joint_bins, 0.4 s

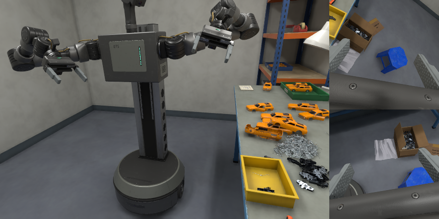R joints 84 42 -58 125 -63 2 -89, 492 -73 279, 24 76 -60, 97 -18 16, 110. L joints 64 113 -30 141 -55 4 -29, 388 471 357, 81 -11 -57, 8 -95 31, 110. Torso joints 630. Camera 1103 530 424, -88 -30 -36, -30 95 -5

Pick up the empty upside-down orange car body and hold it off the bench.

128 128 128 128 128 128 128 255 117 135 98 132 116 87 149 232 128
